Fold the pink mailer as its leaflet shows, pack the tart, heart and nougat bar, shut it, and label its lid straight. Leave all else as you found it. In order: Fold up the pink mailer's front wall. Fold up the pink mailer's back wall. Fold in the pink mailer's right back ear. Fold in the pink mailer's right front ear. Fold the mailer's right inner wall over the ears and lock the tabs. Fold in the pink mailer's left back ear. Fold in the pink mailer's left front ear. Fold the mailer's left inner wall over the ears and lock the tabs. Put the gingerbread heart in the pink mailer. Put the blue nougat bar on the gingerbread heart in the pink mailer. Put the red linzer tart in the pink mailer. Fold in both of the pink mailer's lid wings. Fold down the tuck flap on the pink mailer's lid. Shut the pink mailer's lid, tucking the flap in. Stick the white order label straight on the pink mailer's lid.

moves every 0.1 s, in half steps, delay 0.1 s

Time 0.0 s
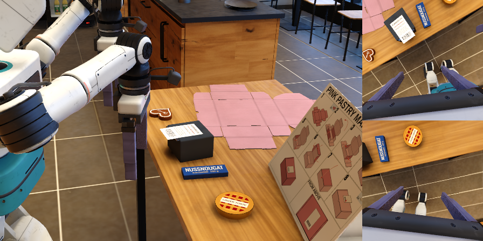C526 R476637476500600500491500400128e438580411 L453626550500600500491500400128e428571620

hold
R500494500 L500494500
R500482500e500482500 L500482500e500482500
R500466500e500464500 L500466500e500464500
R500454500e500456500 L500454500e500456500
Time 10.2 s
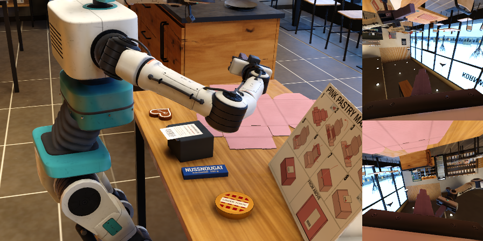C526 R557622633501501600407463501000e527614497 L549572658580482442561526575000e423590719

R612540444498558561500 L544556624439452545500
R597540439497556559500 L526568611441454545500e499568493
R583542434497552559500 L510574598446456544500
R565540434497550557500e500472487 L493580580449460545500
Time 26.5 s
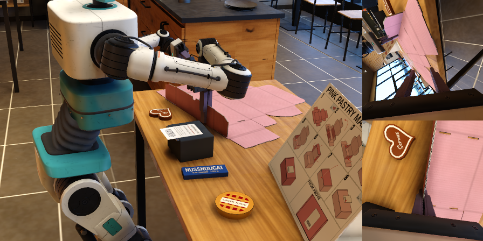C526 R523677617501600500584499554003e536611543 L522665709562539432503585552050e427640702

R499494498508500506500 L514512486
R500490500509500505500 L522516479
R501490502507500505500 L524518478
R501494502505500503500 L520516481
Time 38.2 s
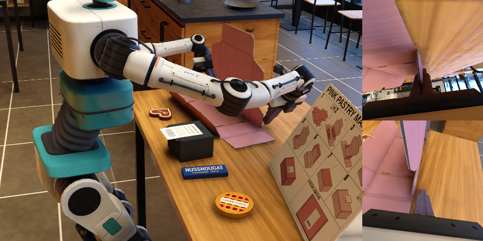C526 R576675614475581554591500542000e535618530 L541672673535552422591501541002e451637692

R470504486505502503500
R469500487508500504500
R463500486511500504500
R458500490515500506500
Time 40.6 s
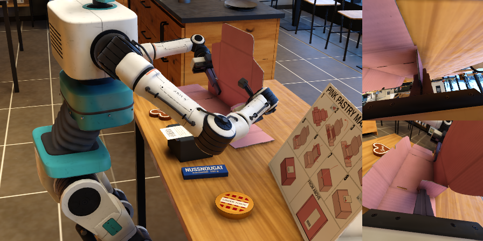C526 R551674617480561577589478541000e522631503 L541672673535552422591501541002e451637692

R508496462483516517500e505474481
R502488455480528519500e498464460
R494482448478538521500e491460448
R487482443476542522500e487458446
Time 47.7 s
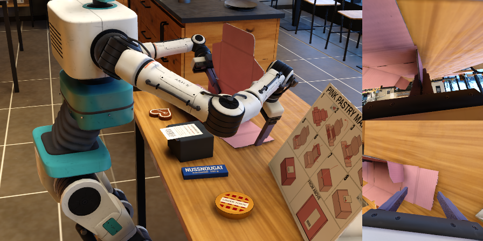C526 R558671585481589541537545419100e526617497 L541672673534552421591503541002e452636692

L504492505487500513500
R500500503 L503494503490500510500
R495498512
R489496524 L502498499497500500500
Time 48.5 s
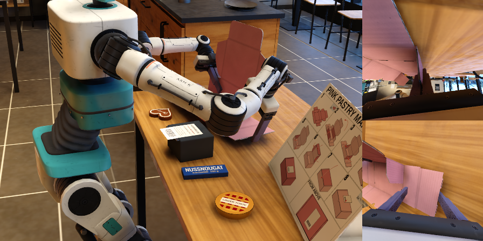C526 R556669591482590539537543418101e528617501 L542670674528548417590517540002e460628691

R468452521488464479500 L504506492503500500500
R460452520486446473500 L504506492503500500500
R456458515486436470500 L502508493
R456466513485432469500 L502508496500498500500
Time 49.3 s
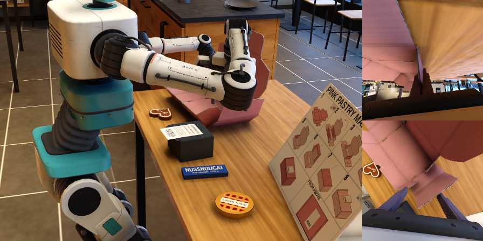C526 R540652597502599513595502468100e536606516 L542672673526552419590517539002e460629691

R460500504491436461500 L500508500506496485500
R461508509494442458500 L499510498507496484500
R457514517496452460500e505492532 L499510498506496485500
R453520525498462463500e508482545 L500512500504498489500
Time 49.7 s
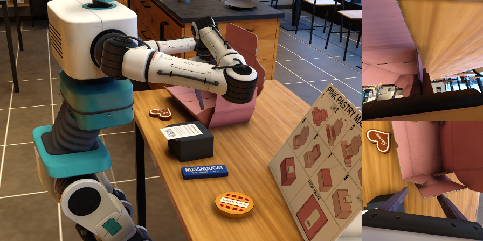C526 R531652598526596512595472517100e537604520 L541672673531552421591506540003e454634692

R458526531502474470500e508490551 L500512500503498495500
R467530535505486481500e500514557
R484526534502494490500e498520545
R503520529e497508528
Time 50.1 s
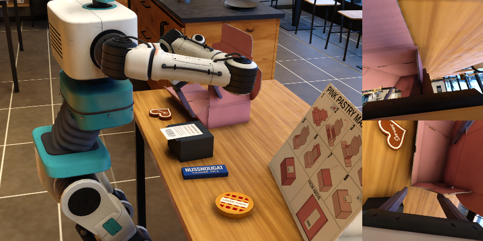C526 R522657604545587520580451535100e538604532 L541672673534552422592501540003e451637692

R527510530496500508500
R545500530495500517500
R552498529495498517500
R550500529496498511500
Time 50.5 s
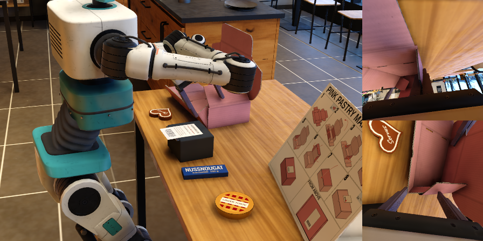C526 R527659610542589518581454536100e538603534 L541672673534552422592501540002e451637692

R532508533495500509500
R512516540496500511500
R497522547495500517500 L499512498500500500500
R490526547492498522500
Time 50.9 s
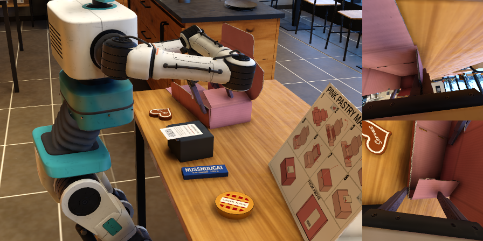C526 R533661618534593514585464538100e538604540 L541672673535553423591500542002e450637692

R488524533491494523500
R489520514491486520500
R490518490490468513500
R490516469488448507500
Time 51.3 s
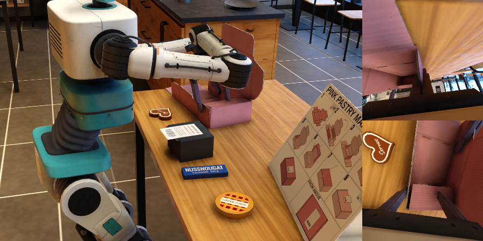C526 R531665624520598508587478545100e537605546 L541672673535553423591500542002e450637692

R494514458485436504500
R503512459485428504500
R511512463485426504500
R519512469486426501500
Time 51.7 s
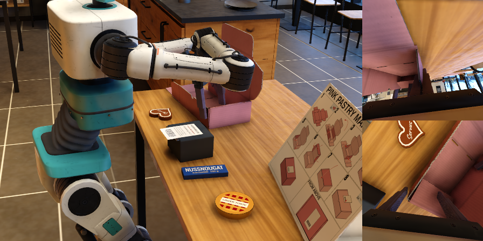C526 R530667617514599507557486581101e538604539 L541672673535553422591500541002e451637692

R528514477487426500500
R537516488489426499500
R542520497489426496500
R542522504491430495500
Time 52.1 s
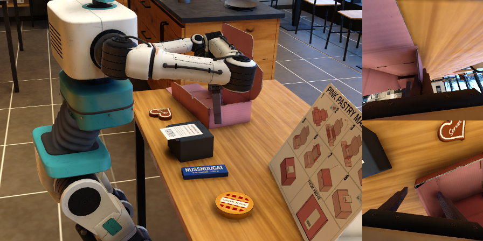C526 R536669613511599506504494600100e538603534 L541672673535553422591500541002e451637692

R535524505493444495500
R524522504496462495500
R513514503497482497500
hold
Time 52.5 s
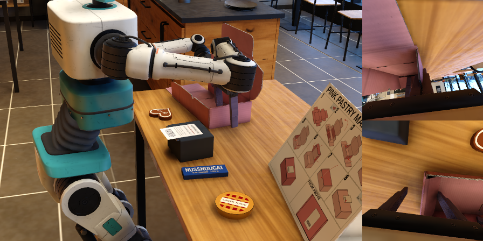C526 R542674614512599506461499592100e538603535 L541672673535553422591500541002e451637692

R503504500
hold
R502502499500500500460
R501500502500500500460
R500498503498500501460
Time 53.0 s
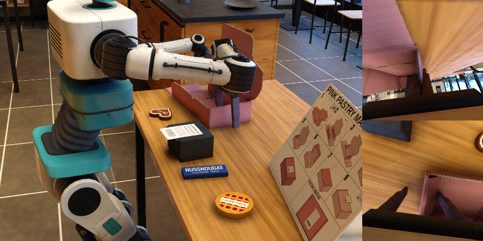C526 R543675614513599506459499591100e538604535 L541672673535553422591500541002e451637692

R500496503
R501496502499500498460
R502494499499500498460
R502492499500500500460
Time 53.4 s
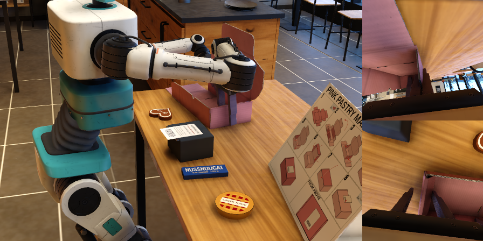C526 R543674615513599506459500591061e538603536 L541672673535552422591501542002e450637692

R502492499500500500460
R503494497499500498471
R502496493
R503498495
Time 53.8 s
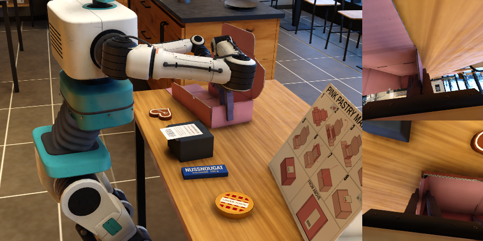C526 R543672615513599507459499591023e538603535 L542671672536551422591501542002e450638692

R503498497497500500500
hold
hold
hold
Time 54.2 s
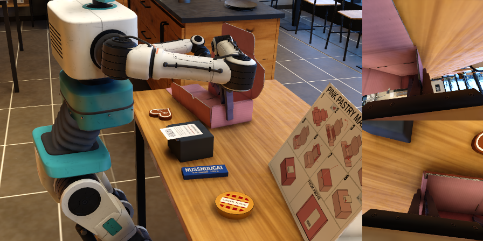C526 R543672614513599507459499591014e538602535 L542671672536551422591501542002e450638692

hold
R501506502498502501490
R501512502
R500516500
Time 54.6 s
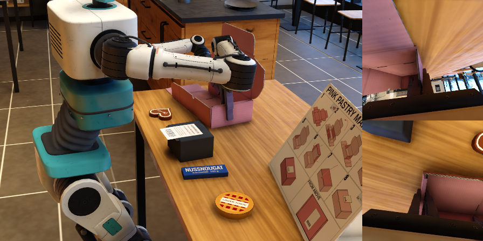C526 R543672614513599507459499591014e538602535 L542672672535552422591501542002e450638692

R500516500
R500518503497500500497
R500522503
R500524503
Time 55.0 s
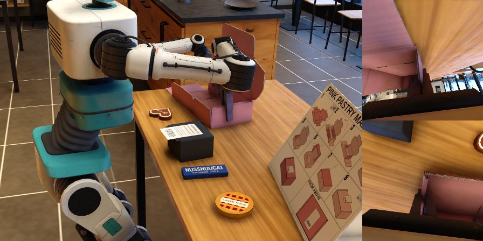C526 R543673614513599505459500591009e538603535 L542672672535553423591500542002e451637692

R500526503501502502500
hold
hold
hold
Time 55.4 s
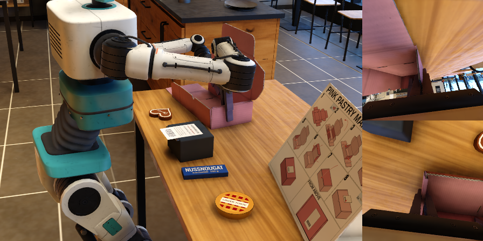C526 R543673614513599506459500591009e538603535 L542672672536553423591500542002e450638692

hold
hold
hold
hold
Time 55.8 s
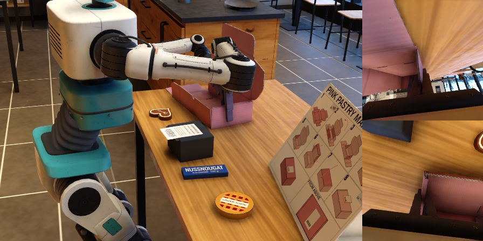C526 R543673614513599506459500591009e538603535 L542672672536553423591500542002e450638692

hold
R500530503
R500532503
R500534503
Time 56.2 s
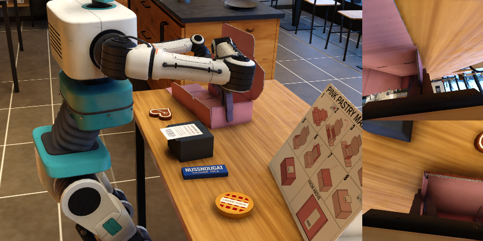C526 R543673614513599506459500591009e538603535 L542672672536553423591500542002e450638692

R500536503
R500536503500502503506
hold
hold
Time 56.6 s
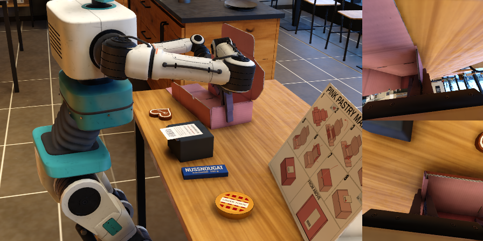C526 R543674614514599506458500591010e538604536 L542672672536553423591500542002e450638692

R497532503
hold
R497526503
hold
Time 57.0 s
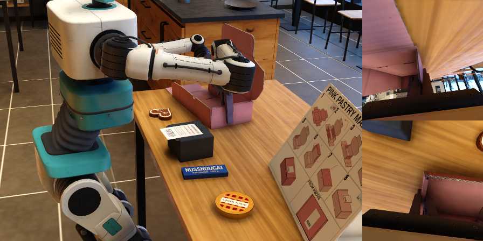C526 R543675614513599506459500591010e538604536 L542672672536553423591500542002e450638692

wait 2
R498514501501502502490 L498506501498502501531
R500508500 L500502500
R500506500 L499500498
L497498503
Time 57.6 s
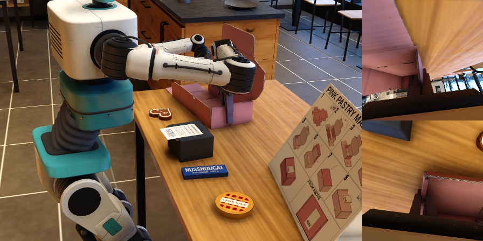C526 R543675614513599506459500591009e538604535 L542672672535553423591501542002e450638692

R498506501498500501500 L493490516500500500500
L487486531
L480496542503500500500
L476510550504500502500
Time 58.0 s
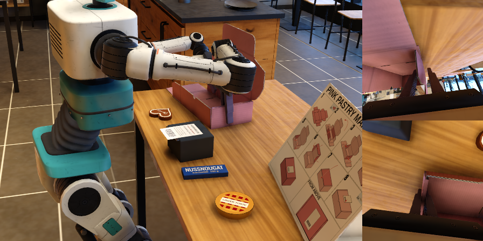C526 R543675614513599506459500591009e538604535 L540670676535553422591501542033e450637694

L473520556505498503500
L472524554507498502500
L472520541
L474514522503500500500
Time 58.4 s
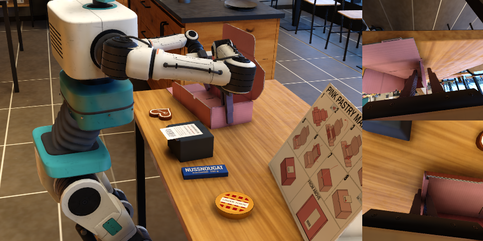C526 R543675614513599506459500591009e538604535 L534673687535556425591500542033e447634697

L471508503
R499506498 L469504487
L464502475e447526507
L465500464502500499500
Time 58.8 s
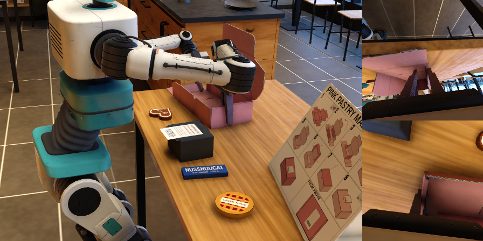C526 R543675614513599506459500591009e538604535 L527675689535557426590499543034e440638699

L470498454504502492500
L481496448506502485500
L493496444508502481500
L504494445508500478500
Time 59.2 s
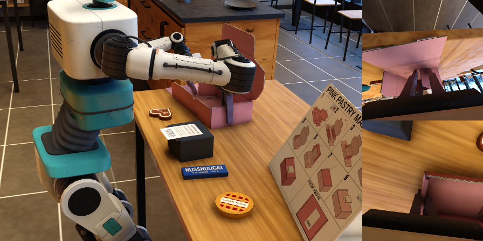C526 R543675614513599506458500591009e538604535 L521674679539558428590492542034e427644698

L517494448509500477500
L526496453511502476500
L534496462509502480500
L534496472506500485500
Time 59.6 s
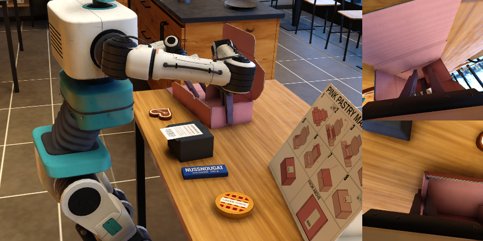C526 R543675614513599506459500591009e538604535 L524673668549556433587473541033e420650694

L534498482502500490500
L535500489
L534500491500500497500
L528500493
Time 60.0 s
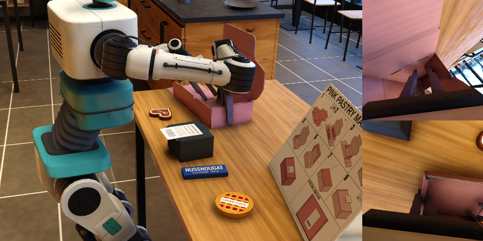C526 R543675614513599506459500591009e538604535 L532673664553554434585466540033e425651691

L501500502
L474500509500500503500
L456502515499500506500
L454504520496500508500
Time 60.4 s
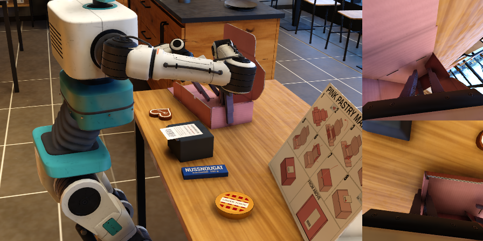C526 R544675614513599506460500591009e538604535 L532672663553554434585465540033e425651691

L461504524493500514500
L470504530491500518500
L478504533491500518500
L483506532491500518500
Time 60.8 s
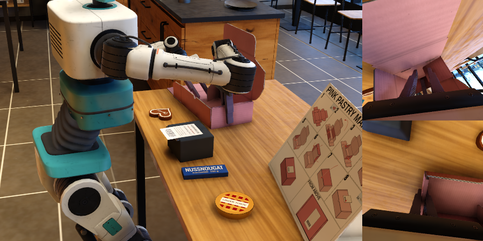C526 R543675614513599506459500591009e538604535 L523673669548556432588475541033e420650695

L488506530494500515500
L493504526495502512500
L497502515
hold
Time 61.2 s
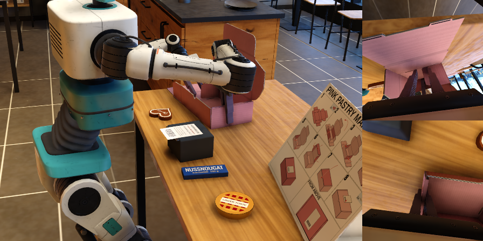C526 R543675614513599506459500591009e538604535 L520674676541557429590488542033e423646697

L500500500
hold
L500500503503500500466
L490496510507510496500
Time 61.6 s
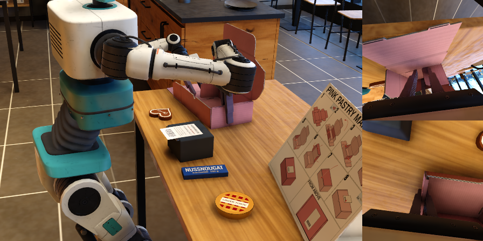C526 R543675614513599506459500591009e538604535 L520674676540557428590488542033e424646697

L478490521516524492500
L467484529525534487500
L458482534530542486500
L456484531531546485500
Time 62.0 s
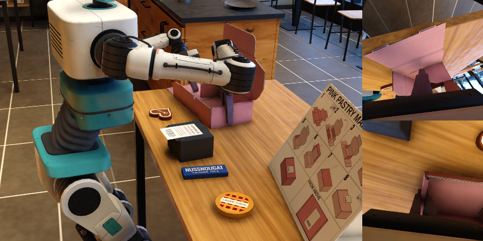C526 R543675614513599506459500591009e538604535 L516672680533563430594479525000e425642701

L456488528531544485500
L452494521531544485500
L450500515533546483500e470468527
L449504508531546485500e465468526
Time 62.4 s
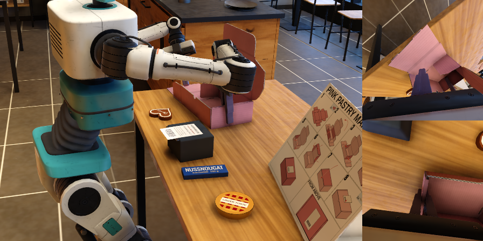C526 R543675614513599506459500591009e538604535 L505669686519577438593466485000e424636706

L448506503530544483500
L448510499530544483500
L447510492531544485500
L450510474531544485500
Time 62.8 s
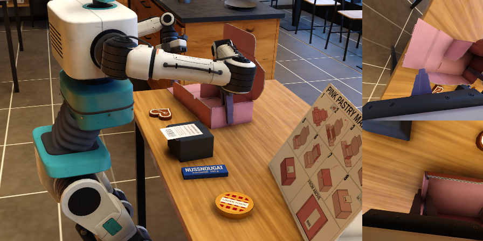C526 R543675614513599506459500591009e538604535 L494670687511588454576463446000e415631710

L452512457530542486500
L460514445525538487500
L475514441520530489500
L498514444512518496500
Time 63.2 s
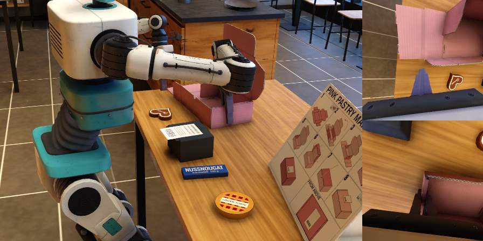C526 R543675614513599506459500591009e538604535 L483673679510596473550472418000e406629711

L519514451506508498500
L532512469
L534510491
L530504512
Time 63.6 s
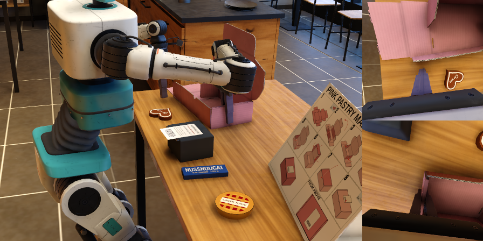C526 R543675614513599506459500591009e538604535 L486676668510597479541476412000e412634708

L525502521
L525500524
L527500524
L534500519500502500500
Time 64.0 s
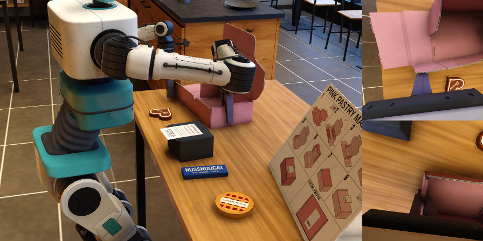C526 R543675614513599506459500591009e538604535 L492677672510597478541476412000e417634708

L540500514
L548500508
L554500500
L555500488
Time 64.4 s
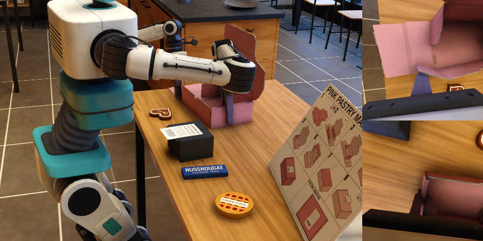C526 R544675614513599506460500592009e538604535 L501677675510597478541476412000e425635706

L552500478
L545500466
L537500460
L527500454
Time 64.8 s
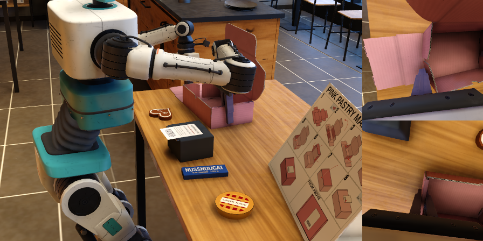C526 R544675614513599506461500592009e538604535 L512677671509597478541476412000e436636702

L516500450
L505500455
L494500461
L488502466e498500501
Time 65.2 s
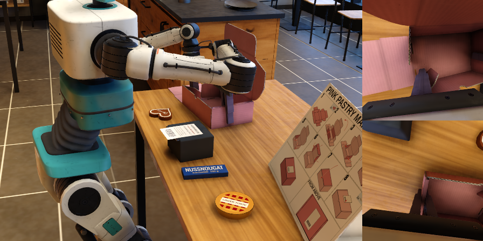C526 R544675614513599506459500591009e538604535 L516676661510597478541476412000e442637698

L486500467e498490510
L486500470e498494507
L488500476
L501500502
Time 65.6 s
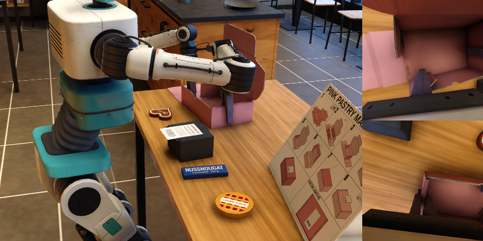C526 R544675614513599506459500591009e538604535 L513677653510597479541476412000e442637698

L513502528
L518500547
L515500550
L505500547
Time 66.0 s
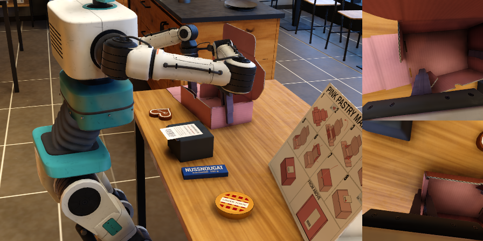C526 R543675614513599506459500591009e538604535 L515677658510597478541476412000e442636699

L497500547
L489500543
L482500535
L481498531
